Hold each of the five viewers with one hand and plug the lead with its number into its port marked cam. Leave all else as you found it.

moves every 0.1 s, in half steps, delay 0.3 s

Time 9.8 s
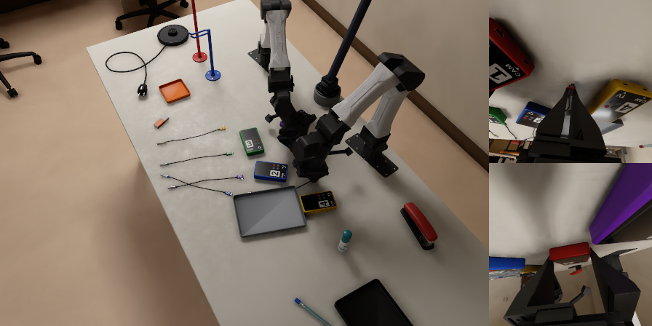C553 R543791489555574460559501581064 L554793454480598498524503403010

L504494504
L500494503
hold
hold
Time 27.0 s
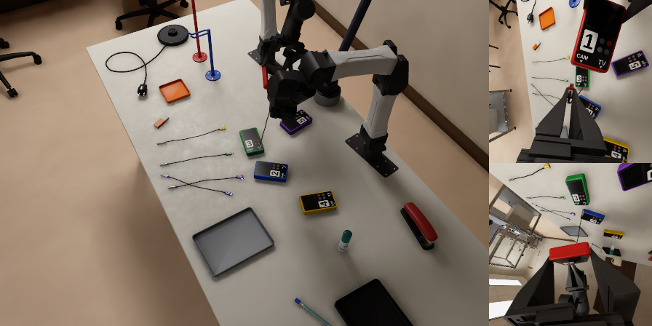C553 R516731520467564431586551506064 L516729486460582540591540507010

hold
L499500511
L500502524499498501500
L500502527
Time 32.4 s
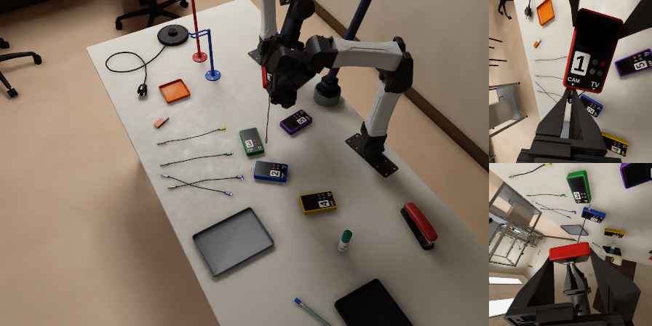C553 R517731519468563430586550506064 L516730496459587527591542500010

R512478468 L508488527
hold
hold
R510480472485500495500 L506490524513506499500
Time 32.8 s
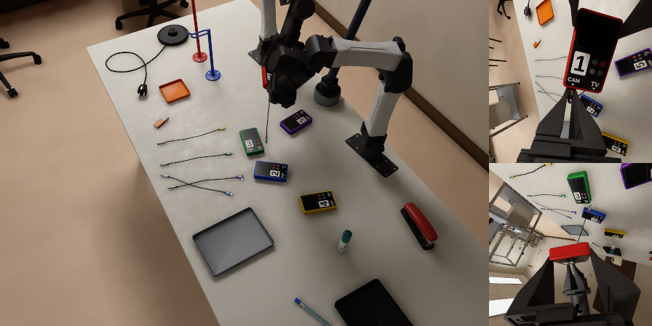C553 R516731520467563430586551506064 L516730495459588526591542500010

R507484481489500497500 L503492519510504499500
R501492499497502500500 L500498506503500500500
R495502515506504503500 L496502493496498501500
R493504517507504502500 L493504490493496501500
L495502491
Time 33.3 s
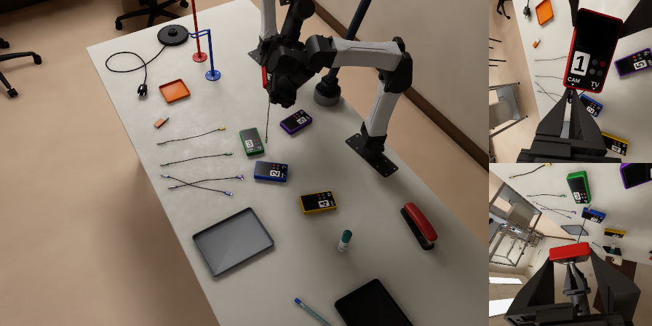C553 R516731520467563430586551506064 L516730495459588526591542500010

R495504512
hold
R495504510504502502500 L496502493
R499498499499500501500 L499498501500500500500
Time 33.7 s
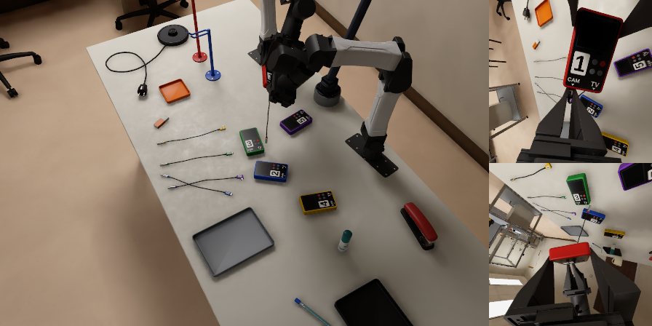C553 R516731521466564431586551506064 L516731495459588525591542500010

R505494488493500498500 L502496509506502500510
R502494487 L503496506506502500508
R499494490494502500500 L503498503503500500500
R500494492
L501498501
L503492500
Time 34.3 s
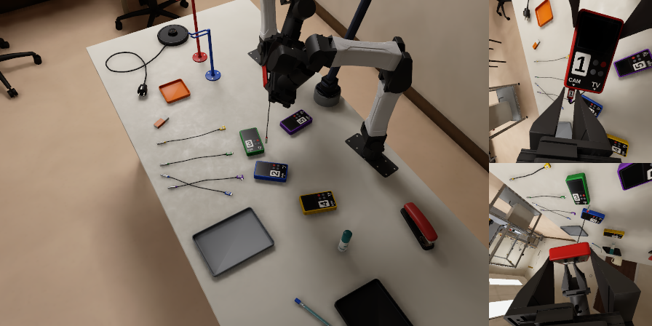C553 R517731521467564431586551506064 L516730495459587526591542500018

L507484499
L511476498
L514476495
L512482495
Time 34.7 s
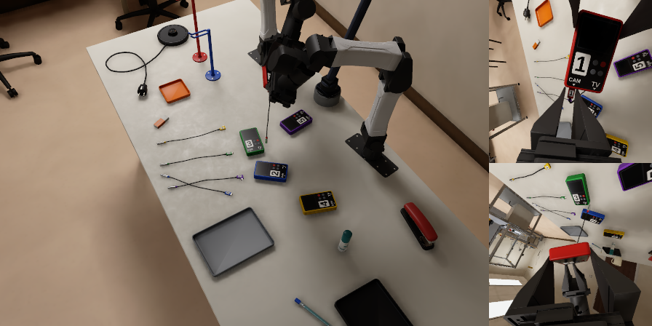C553 R517731521467564431586551506064 L516730495459587526591542500018

hold
L503496500
hold
R500492494494500500500 L503496497
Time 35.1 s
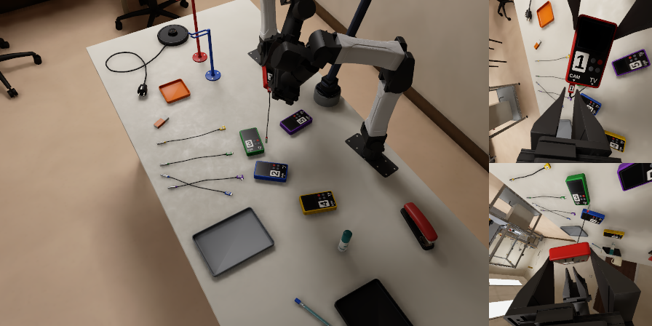C553 R517731521467564431586551506064 L518726494459587526591542501018

R510488505494498497500 L510484481501500504500
R525482510496492493500 L518472457501498507500
R555476480501480486500 L532464425501490510500
R584470438503468479500 L546464399499478511500
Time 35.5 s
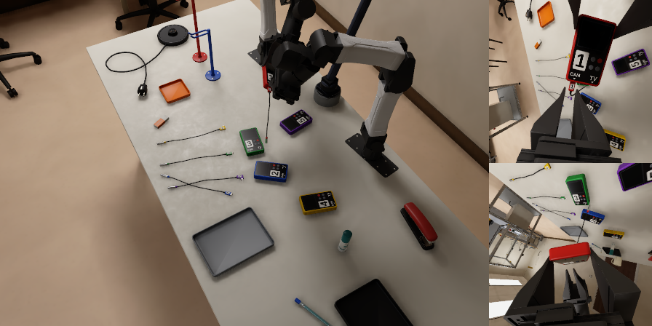C553 R517731521468564430586551507064 L518725493458587526590543501018

R604466406503460473500 L560472384501466510500
R609468399503458473500 L571482382501458507500
R614474400501456475500 L584490384500450503500
R617484403500456473500 L592496393501446501500
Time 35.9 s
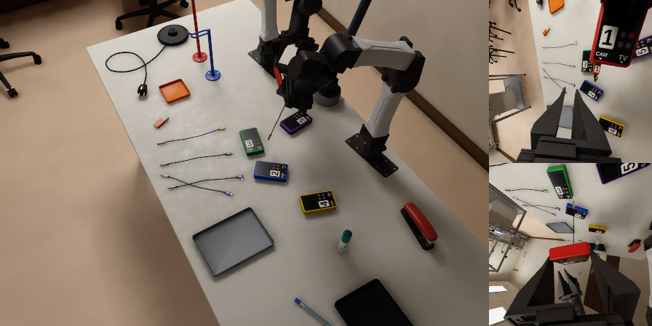C553 R531727514489570429589539524064 L525719475449584519586550513018

R615496407501454472500 L587502414501452501500
R611508408501450472500 L577504436501460501500
R600534408501448472500 L560504459503472500500
R578560411501450475500 L545504478503480500500
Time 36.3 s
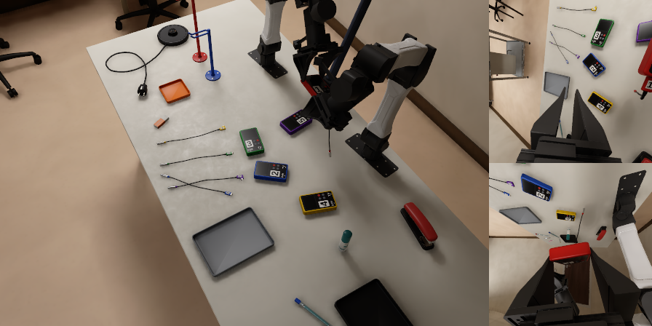C553 R552725496521571433584522550064 L540718453444583499575552542018

R534588427501458480500 L526502490
R491604451502468487500
R450610478503482494500
R431608498504490499500
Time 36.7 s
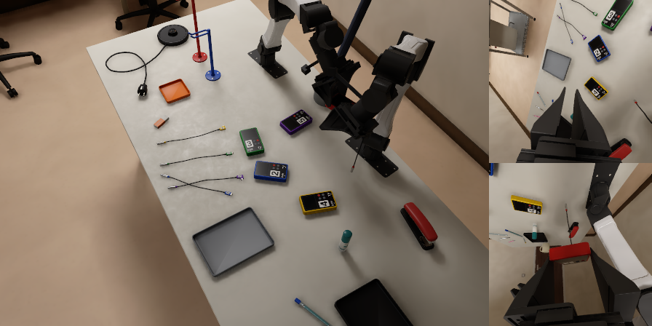C553 R566736482551569448567507574064 L549718447444582490567552554018

R421608517503494500500 L501500504
R425604527501494499500
R434608535501496499500
R450610537
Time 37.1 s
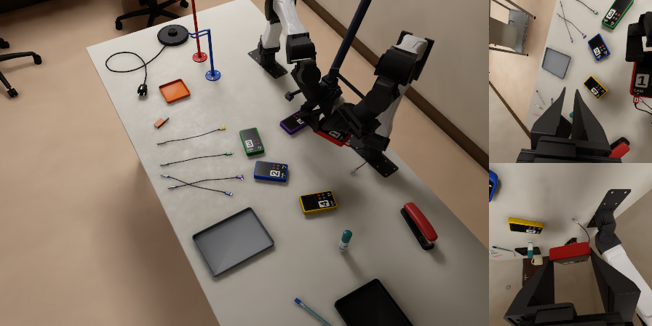C553 R554759482555571456561502579064 L549718447444582490567551554018

R472596525499496499500
R491578508497496497500
R503556494
R507544493
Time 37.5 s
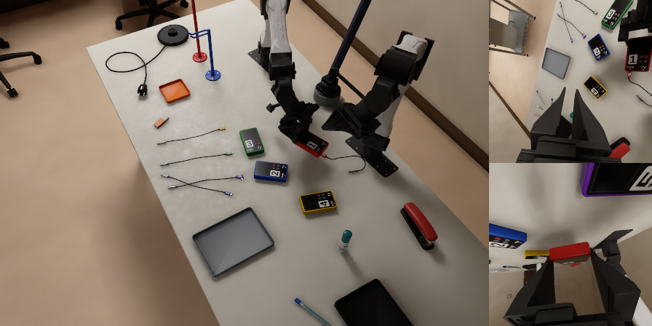C553 R543781489554573459560500580064 L549718447444582490567551554018

R506526492
R507516493
hold
R504502499499498499511
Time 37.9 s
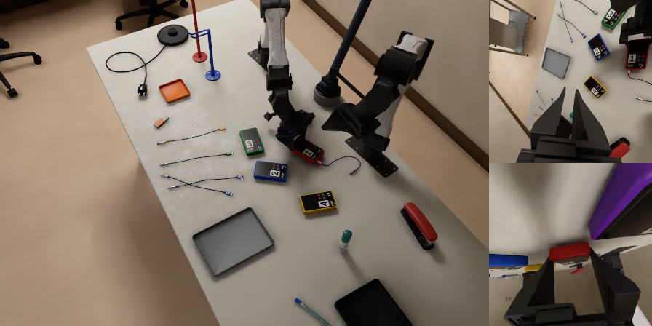C553 R543790489555573459560499580064 L549718447444582490567551554018

R504498499
R504494499
R503492500
R503492503
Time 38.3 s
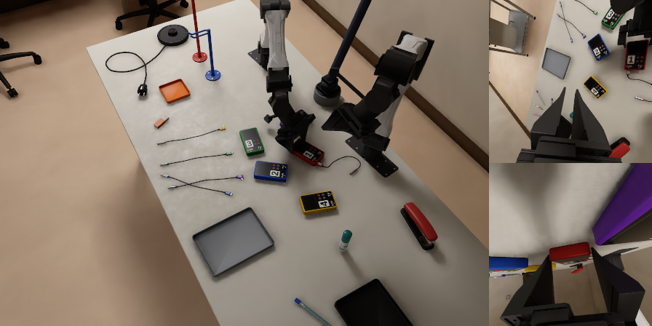C553 R543791488555572458560501580075 L549718447444582490567551554018

hold
hold
hold
R506472500
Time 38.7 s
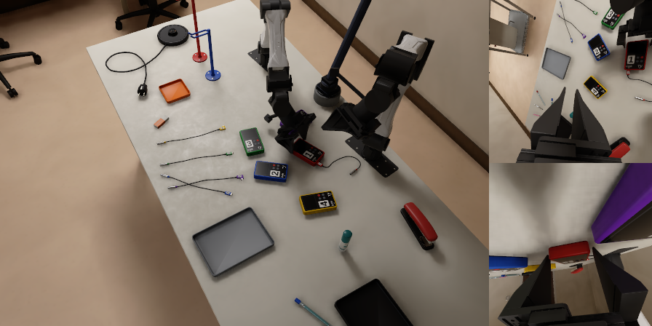C553 R543790489555572459560500580075 L549718447444582490567551554018

R504446504504502499500
R495430518521520497500
R487430536543540494500
R483448547558556493500
R483468550564562493500
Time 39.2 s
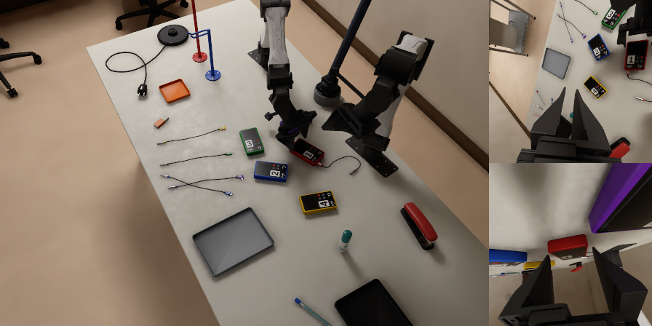C553 R543784489555573459561499580075 L549718447444582490567551554018

R483482550567568496500
R485488549565568498500
R489492548564570502500
R490498546562572506500
